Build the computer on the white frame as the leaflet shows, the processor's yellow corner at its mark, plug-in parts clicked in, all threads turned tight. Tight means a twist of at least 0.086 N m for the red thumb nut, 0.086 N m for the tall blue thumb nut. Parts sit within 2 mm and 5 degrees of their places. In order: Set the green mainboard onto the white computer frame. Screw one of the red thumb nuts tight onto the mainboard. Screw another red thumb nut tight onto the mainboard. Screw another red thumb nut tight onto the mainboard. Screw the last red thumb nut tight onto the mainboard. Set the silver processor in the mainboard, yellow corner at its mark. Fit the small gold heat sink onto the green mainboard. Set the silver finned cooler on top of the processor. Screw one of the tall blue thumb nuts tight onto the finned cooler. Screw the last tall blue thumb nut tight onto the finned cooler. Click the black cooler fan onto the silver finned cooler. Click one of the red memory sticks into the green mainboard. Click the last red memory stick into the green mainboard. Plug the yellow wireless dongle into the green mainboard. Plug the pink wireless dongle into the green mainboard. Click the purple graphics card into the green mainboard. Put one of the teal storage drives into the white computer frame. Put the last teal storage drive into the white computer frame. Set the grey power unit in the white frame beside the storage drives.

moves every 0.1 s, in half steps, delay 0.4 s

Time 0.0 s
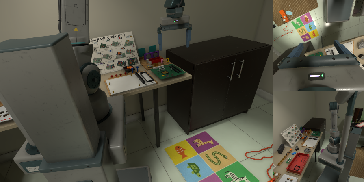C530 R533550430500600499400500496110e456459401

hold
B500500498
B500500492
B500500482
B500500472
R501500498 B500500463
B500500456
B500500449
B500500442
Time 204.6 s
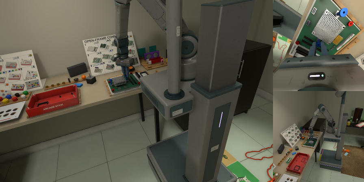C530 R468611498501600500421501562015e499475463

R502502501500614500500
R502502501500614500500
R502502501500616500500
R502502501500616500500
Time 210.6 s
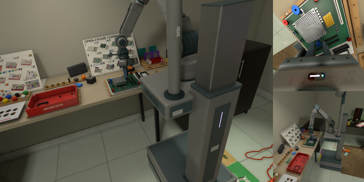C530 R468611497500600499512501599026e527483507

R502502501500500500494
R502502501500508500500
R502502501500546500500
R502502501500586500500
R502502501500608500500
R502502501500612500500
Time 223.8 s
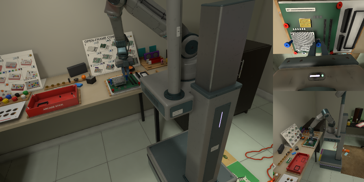C530 R468611497501600500592499538026e485487440

R503480502500468500500
R504466505499442502500
R503458514499422502540
R504464533500408500540e512484514
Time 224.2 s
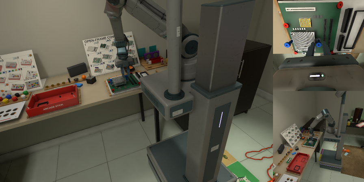C530 R468611497501600500592499539027e485487440

R505476550500402500540e500496531
R504496570500400500523
R504510589500400500500
R504516598500400500500
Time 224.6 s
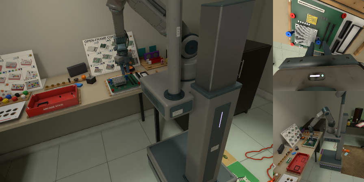C530 R468605498501600500571500570045e491480443

R503518600500400500500
R504518598499398502500
R504518598499398502500
R504516598500400500500
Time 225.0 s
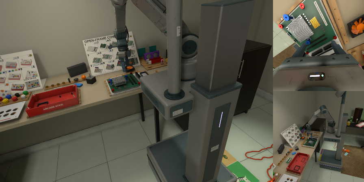C530 R469602512501600500508500600090e493479456

R504516598500400500500
R504518598500398500500
R504520594501400503500
R502528569501406503500
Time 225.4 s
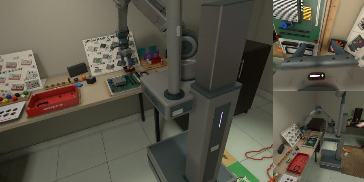C530 R469606532501600500440501580090e495483476

R504536544500414500500
R501534522500434500500e483536520
R501526510500456500500
R502514501502478501500
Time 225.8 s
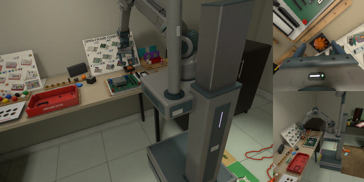C530 R469609552501600500402501520090e499490494

hold
hold
R502502501
R502504501
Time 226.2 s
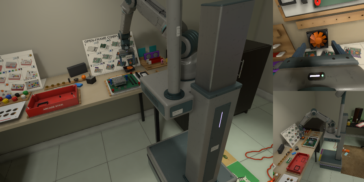C530 R469615558501600499404500471090e501495502

R504512500
R504522500499502502500
R504530500
R504532500
R502526501
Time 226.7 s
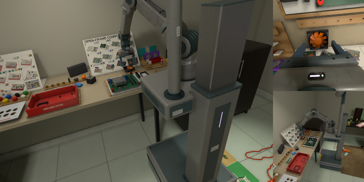C530 R469616558500600500405500468090e501495502

R502520501
hold
R503506499500500500460
R503502499500500500460
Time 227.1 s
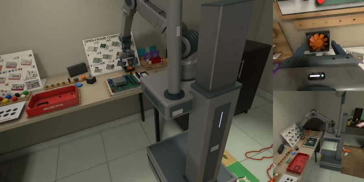C530 R470621558500600500405500469090e501498504

R503502499500500500460
R503502502500500500490
R503500502500500500490
R502488501500500500490
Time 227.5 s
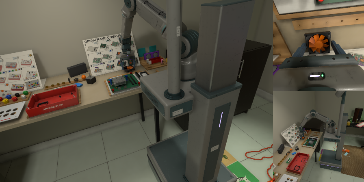C530 R469623558500600500405500469079e500500505

R501472498
R501458491500496500500
R500454484498488499500
R496458465498474499500
R490466443500460500500
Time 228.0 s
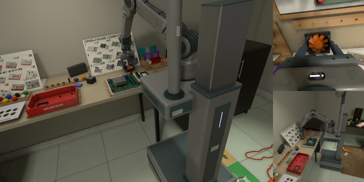C530 R469622558500600500405500469079e500499505

R485472421500446500500
R480476406500434500500
R480480399498428499500
R481482397500428500500
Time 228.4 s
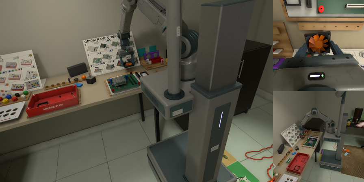C530 R468613552501600499410500457079e502492500

R481482397499428502500
R480482399497428501500
R480482399498428499500
R480482399500430500500
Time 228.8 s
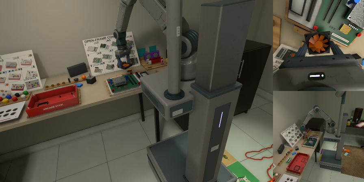C530 R464607533501600500439500420079e505483491

R481482400500432500500
R485488409498436499500
R488512432498450499500
R493534458499468502500
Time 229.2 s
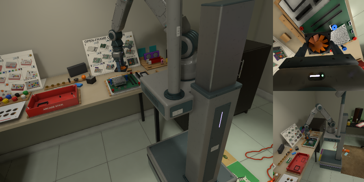C530 R459603511501600500487500401079e509476482

R498542480499486502500
R500536496
R502522501
R502510504
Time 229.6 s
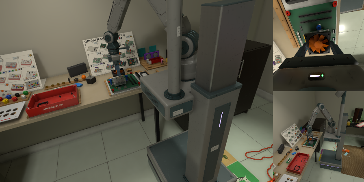C530 R455603494501600500528499404079e509472476

R503502502
hold
hold
R503508502
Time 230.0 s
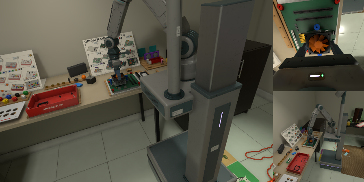C530 R455609493501600500531499405079e505476477

R503516502
R503524502
R502526501
R502528501
R502532501
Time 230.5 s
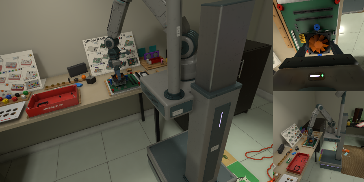C530 R455610493501600500531499405079e505476478

R503534502
hold
hold
R503526502
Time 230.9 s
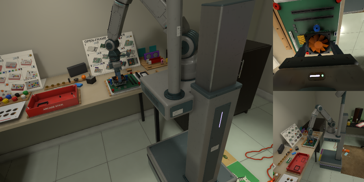C530 R455613493501600499531499405079e503478479

R502518501
R502512501
R502506501
R502502501
R502500501
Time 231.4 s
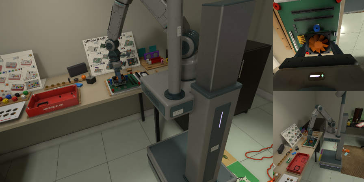C530 R455613493501600499531499405079e503478479

hold
hold
R502500501500500500510
hold
hold
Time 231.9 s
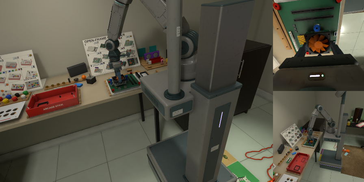C530 R455613493501600499531499405079e503478479

hold
R503492502
R503476502
R507458504500500500460e501490475
R513446510500500500460e510484476
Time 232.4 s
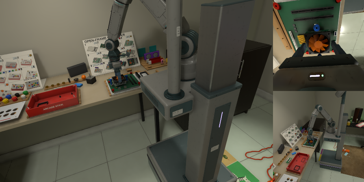C530 R455612493501600499531499405089e503478479

R526450527500500500460e517484487
R545466553499500502475e518492509
R561488572
R571502580
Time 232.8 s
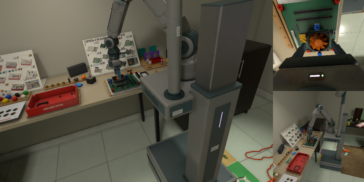C530 R455608493501600499531499405080e506475477

R573508584
R573510584
R573510584
R573510584
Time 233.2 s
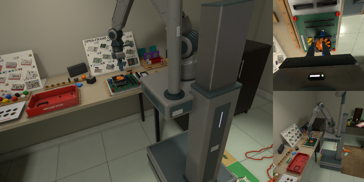C530 R463600502500600499531499405024e515470478

R575510585501500498500
R575510585
R573510584
R573510584
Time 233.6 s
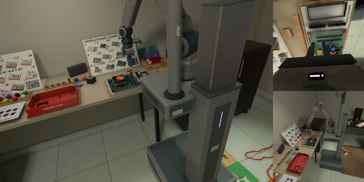C530 R478601519500600499531499405024e522471487

R573510584
R573510584
R574510582
R573510584
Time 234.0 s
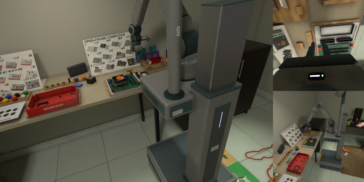C530 R492603536500600499531499405024e530473496

R573510584
R573510584e506528532
R568514577
R557522568
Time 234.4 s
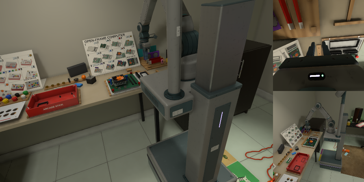C530 R507605553500600499531499405024e538478506

R541530548
R522536525
R506530509
hold
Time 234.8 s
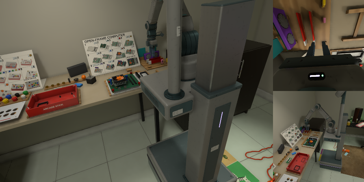C530 R522606570500600499531499405024e545484514

R502504501
R503502499
hold
R502508501
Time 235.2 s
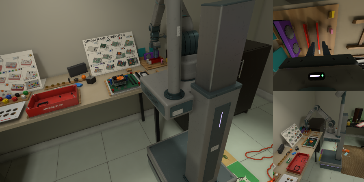C530 R527613576500600499531499405024e548490520

R502518501
R503528499
R503532499
R502530501
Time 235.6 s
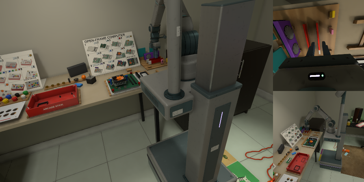C530 R527613576500600499531499405024e548490520

R502522501
R502516501
hold
R503504502500500500476
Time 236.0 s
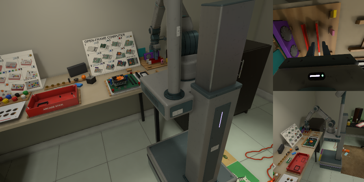C530 R527617576500600499531499405024e547493522

hold
hold
R502502501
R502492501
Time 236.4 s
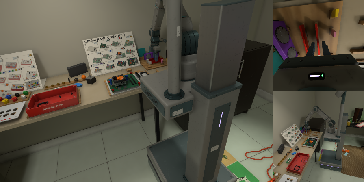C530 R527620576500600499531499405024e547495523

R502476501
R499460497
R495454492500496500500
R486454480500488500500
